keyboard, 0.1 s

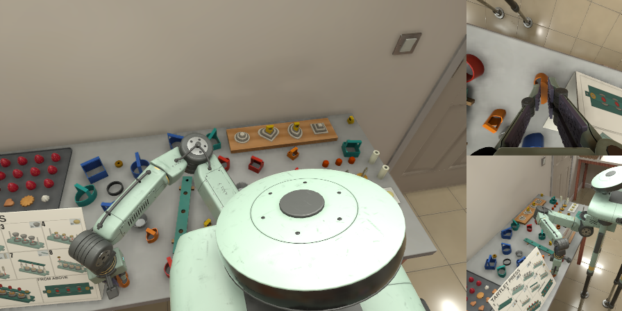R -320 917 321, -5 99 10, -90 0 -44, 12. Base. Camera 969, 1 76 65, 100 -1 0

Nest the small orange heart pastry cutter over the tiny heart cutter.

> r7 x3
